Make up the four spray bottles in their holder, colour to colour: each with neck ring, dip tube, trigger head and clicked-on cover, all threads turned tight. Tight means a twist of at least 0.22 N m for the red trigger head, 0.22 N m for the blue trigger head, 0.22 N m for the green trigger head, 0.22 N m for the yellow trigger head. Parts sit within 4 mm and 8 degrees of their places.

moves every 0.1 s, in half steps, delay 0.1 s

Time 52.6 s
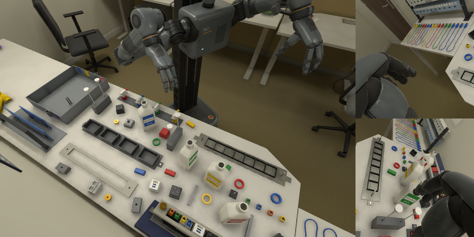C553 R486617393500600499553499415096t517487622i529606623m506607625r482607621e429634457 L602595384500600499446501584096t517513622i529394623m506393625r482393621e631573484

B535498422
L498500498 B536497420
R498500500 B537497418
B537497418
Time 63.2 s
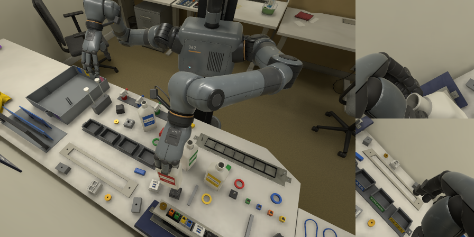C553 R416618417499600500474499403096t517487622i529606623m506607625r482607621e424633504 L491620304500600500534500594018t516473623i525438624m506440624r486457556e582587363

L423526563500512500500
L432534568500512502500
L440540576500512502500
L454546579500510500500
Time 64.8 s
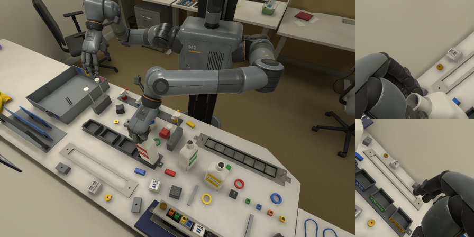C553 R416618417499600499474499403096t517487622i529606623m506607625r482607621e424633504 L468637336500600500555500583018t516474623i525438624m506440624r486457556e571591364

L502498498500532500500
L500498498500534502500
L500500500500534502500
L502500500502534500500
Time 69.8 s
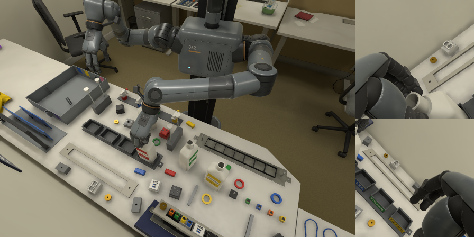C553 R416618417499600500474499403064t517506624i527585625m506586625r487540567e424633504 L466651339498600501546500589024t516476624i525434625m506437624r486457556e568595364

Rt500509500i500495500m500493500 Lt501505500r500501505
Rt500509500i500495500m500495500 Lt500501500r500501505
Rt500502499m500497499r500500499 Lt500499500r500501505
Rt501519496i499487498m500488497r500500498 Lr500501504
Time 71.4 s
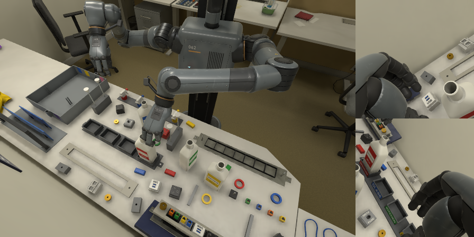C553 R425621411499600500503500400038t517520624i526574625m506574625r487540567e423634502 L481639336498600500540501592038t517481624i526426625m506426624r487460566e580589363

R537516474500462498500 L603482478500492498500
R537516476500462498500 L603484478502492498500
R539516476498462500500 L605486478502490498500
R541514476498462500500 L605484478500490498500
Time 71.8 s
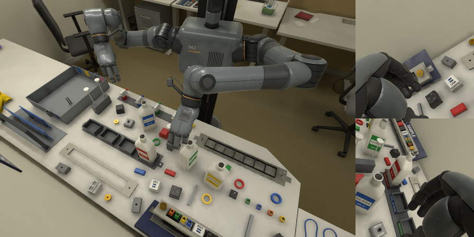C553 R433625406500600500532500405038t517520624i526574625m506574625r487540567e421633498 L504635331498600500534500594038t517481624i526426625m506426624r487460566e600587364

R539514476500462500500e487480483 L605484478500490498500
R539516474500464500500 L603484478502490500500
R539516474500464498500 L603484478502490500500
R539516476500462498500 L603486478500492498500
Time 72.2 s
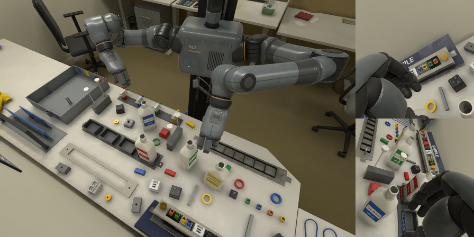C553 R442629400500600500557500418038t517520624i526574625m506574625r487540567e418629493 L527631326498600500527500596038t517481624i526426625m506426624r487460566e619586371

R539516476500462500500 L603484478500492498500
R537516476500462500500 L601484478502490498500
R539516476498462500500 L603482478500490498500
R539516474498464500500e486458471 L603484478500490500500
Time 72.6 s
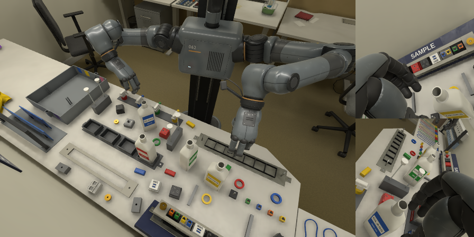C553 R450632395500600500578500438038t517520624i526574625m506574625r487540567e415623486 L550628322499600500520500598038t517481624i526426625m506426624r487460566e635587381

R539516474500464498500 L603484478500490500500
R539514476500462498500 L603484478502492500500
R537514476500464500500 L601484476502492500500
R527512480500472500500 L601486478500490498500
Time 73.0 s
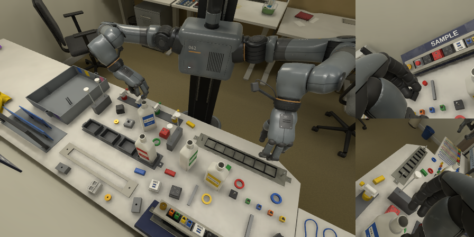C553 R459636389500600500593500463038t517520624i526574625m506574625r487540567e412612478 L572624317499600500513500599038t517481624i526426625m506426624r487460566e646587394

R517508487498482500500e499474476 L595484481500490498500
R510504495 L573486486500492500500
R502502500500498498500 L549490489
L526496495
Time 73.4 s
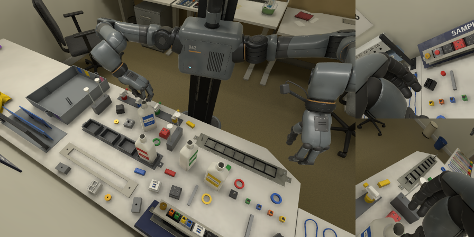C553 R462637387500600500596500474038t517520624i526574625m506574625r487540567e412606473 L591622313500600500507500600038t517481624i526426625m506426624r487460566e651587403

R500500498500500500500 L508500498
hold
hold
R498512504
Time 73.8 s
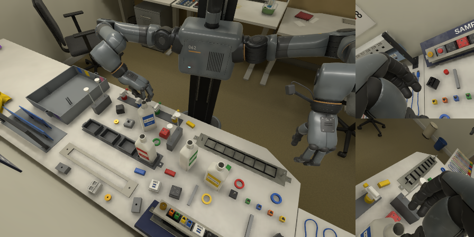C553 R462637387500600500596500474038t517520624i526574625m506574625r487540567e411606472 L593621312500600500507500600038t517481624i526426625m506426624r487460566e652587404

R496526506
R496536506
R496540506
R498536504
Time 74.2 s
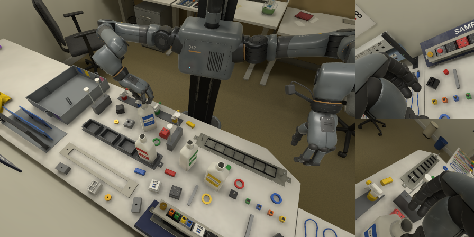C553 R461643388500600500596500474038t517520624i526574625m506574625r487540567e412608474 L593621312500600500507500600038t517481624i526426625m506426624r487460566e652587404

R500528502
R500516500
hold
R500500500
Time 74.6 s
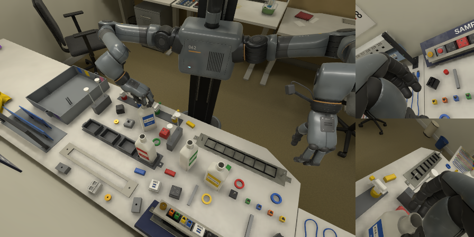C553 R461648388500600500596500474038t517520624i526574625m506574625r487540567e412610475 L593621312500600500507500600038t517481624i526426625m506426624r487460566e652587404

hold
Rt500504500i500497500m500496500
R500502500t500506500i499494500m500494500
R500504500m500494500
R500506500t500505500i499494500m500494500e500496502
Rt500504500i499494500m500494500e500496502
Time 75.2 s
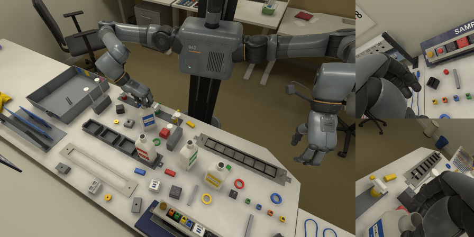C553 R461649388500600500596500474027t517525624i525568625m506568625r487540567e412610475 L593621312500600500507500600038t517481624i526426625m506426624r487460566e652587404

R500502500t500504500i499494500m500494500
Rt500504500i499494500m500494500
Rt500502499i500498499m500499499
Rt501506498i500497498m500498498r500500499
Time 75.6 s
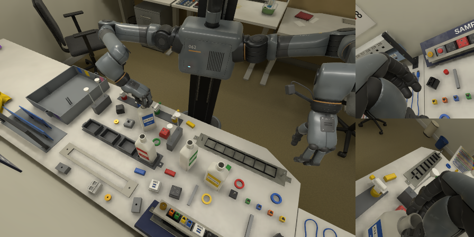C553 R461649388500600500596500474019t517527624i525563625m506563625r487540567e412609475 L593621312500600500507500600038t517481624i526426625m506426624r487460566e652586404

Rt501511497i500496498m500497498r500500497
R500498500t501511497i500495499m500495498
R500480500500504500500r500500497
R500460500500510500500r500500497
R496446494500520500500i500494498r500500497
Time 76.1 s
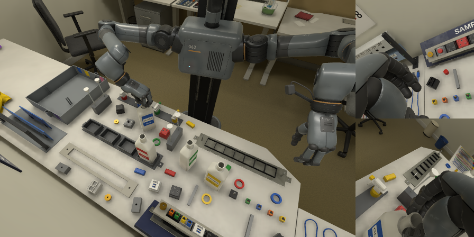C553 R461648388500600500596500472018t517529623i525563625m506563624r487540564e412609475 L593621312500600500507500600038t517481624i526426625m506426624r487460566e652586404

R491440484500530500500r500500497
R482446473500536500500e504470506
R476458463500538500500r500501497e506462502
R469472452500538500500e508454492
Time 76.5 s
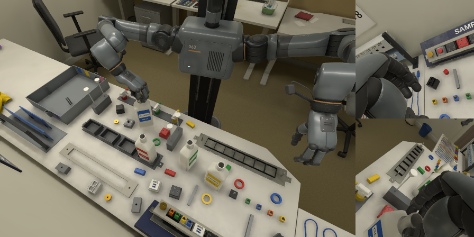C553 R459636385500600500589500454018t517529623i525563625m506563624r487540560e412604477 L593621313500600500507500600038t517481624i526426625m506426624r487460566e652586404

R463482442500538500500e503468484
R456490436498538500500r500501498e496496472
R454496433498538500500
R456502430500538500500
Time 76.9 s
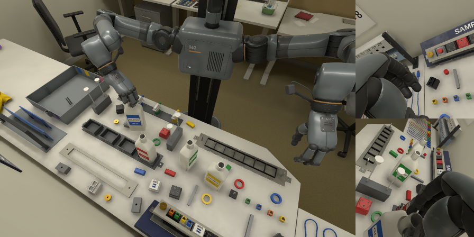C553 R451631373500600500572500430018t517529623i525563625m506563624r487541558e413598473 L593621312500600500507500600038t517481624i526426625m506426624r487460566e652587404

R460506434500538502500
R462510438500536502500
R467514448498534502500
R480524467498528502500
